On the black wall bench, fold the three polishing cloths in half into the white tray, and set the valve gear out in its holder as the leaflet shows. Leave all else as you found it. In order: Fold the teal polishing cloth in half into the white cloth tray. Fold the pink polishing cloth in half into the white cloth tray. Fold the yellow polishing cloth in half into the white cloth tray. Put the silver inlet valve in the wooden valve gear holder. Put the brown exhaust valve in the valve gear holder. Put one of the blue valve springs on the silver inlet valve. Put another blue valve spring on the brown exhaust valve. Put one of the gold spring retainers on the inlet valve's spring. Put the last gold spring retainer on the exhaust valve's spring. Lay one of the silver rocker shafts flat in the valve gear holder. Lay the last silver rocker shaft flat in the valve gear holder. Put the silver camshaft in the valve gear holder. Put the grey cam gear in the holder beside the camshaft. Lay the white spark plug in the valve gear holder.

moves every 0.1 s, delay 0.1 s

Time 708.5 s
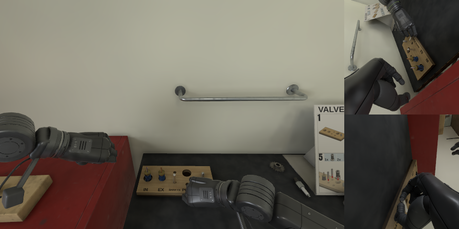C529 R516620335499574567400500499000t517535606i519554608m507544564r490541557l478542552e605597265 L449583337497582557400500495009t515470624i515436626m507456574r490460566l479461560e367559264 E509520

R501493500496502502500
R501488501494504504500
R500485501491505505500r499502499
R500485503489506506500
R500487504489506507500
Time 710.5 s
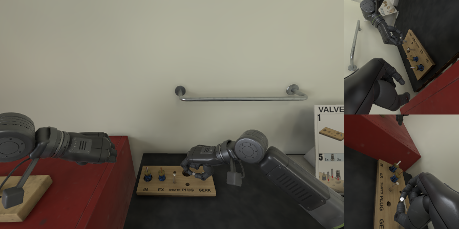C529 R514606343481598510413478545000t518535606i519554608m506545563r490543556l478542551e595591277 L449583337497582557400500495009t515470624i515436626m507456574r490460566l479461560e367558264 E509520

R498495506489506506500
R497495506489506506500
R497496506489507507500e494497505
R495497507490507507500
R494498507490507506500
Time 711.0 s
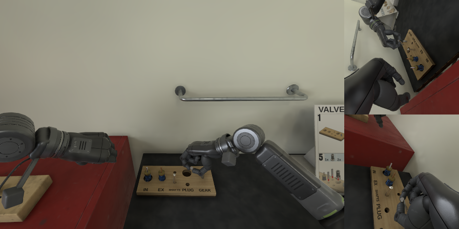C529 R512604346471596494421479558000t518535606i519554608m506545563r490543556l478542551e592591279 L449583337497582557400500495009t515470624i515436626m507456574r490460566l479461560e367558264 E509520

R493499507489506506500
R492499507489506506500
R491500506489507506500
R491500506489507506500
R491500507489507507500
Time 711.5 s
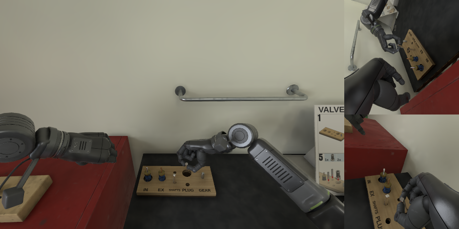C529 R508604349460589481431484570000t518535606i519554608m506545563r490543556l478542551e587591282 L449583337497582557400500495009t515470624i515436626m507456574r490460566l479461560e367558264 E509520

R491501507489507507500
R491501507489507506500
R491501506489507506500
R490500506489506506500
R491501506489506506500
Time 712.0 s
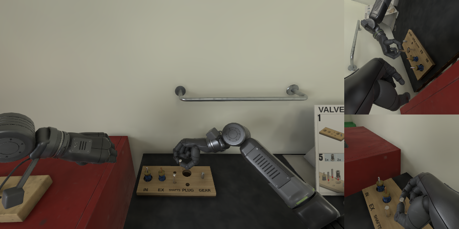C529 R503605353447579470441491580000t518535606i519554608m506545563r490543556l478542551e581592284 L449583337497582557400500495009t515470624i515436626m507456574r490460566l479461560e367558264 E509520

R491501506490506506500
R492503506490507506500
R494507504493505504500
R498511502
R500510499
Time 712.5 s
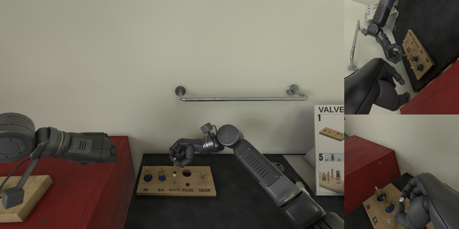C529 R498606356437568463450500587000t518535606i519554608m506545563r490543556l478542551e576593285 L449583337497582557400500495009t515470624i515436626m507456574r490460566l479461560e367558264 E509520

hold
hold
hold
R500499499
R500500499
R500502500
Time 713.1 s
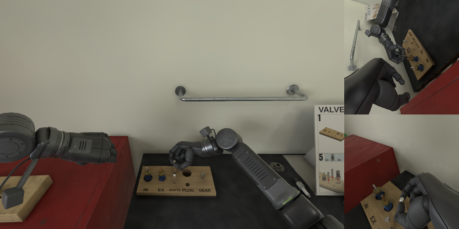C529 R497609356436568463450501587000t518535606i519554608m506545563r490543556l478542551e576594285 L449583337497582557400500495009t515470624i515436626m507456574r490460566l479461560e367558264 E509520

R500502499
R500501499
R500500499
R501501499
R501501499
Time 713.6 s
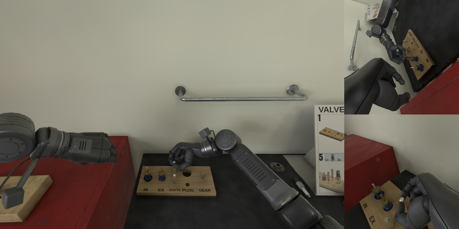C529 R497611356436568463450501587000t518535606i519554608m506545563r490543556l478542551e575595285 L449583337497582557400500495009t515470624i515436626m507456574r490460566l479461560e367558264 E509520

R501501499t501503499
R501501499
hold
R501501499
R501501499
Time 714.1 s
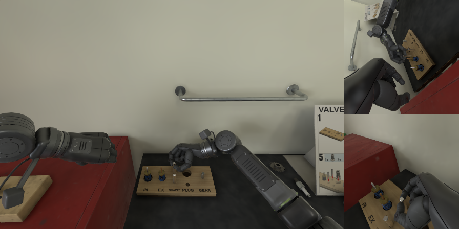C529 R497612356436568463450501587000t518534606i519554608m506545563r490543556l478542551e575595284 L449583337497582557400500495009t515470624i515436626m507456574r490460566l479461560e367558264 E509520

R500501499
R500501499
R501501499
R501501499
R501500499500500501500
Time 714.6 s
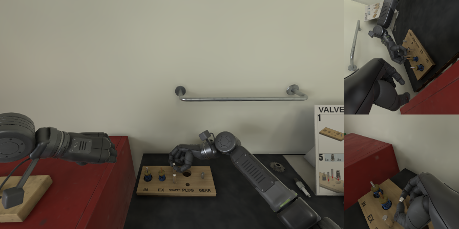C529 R497613356436568463450501587000t518534606i519554608m506545563r490543556l478542551e575596284 L449583337497582557400500495009t515470624i515436626m507456574r490460566l479461560e367558264 E509520

hold
hold
Ri501495497
Rt500502500i500498499
Rt500499500i499500500
Ri500501500
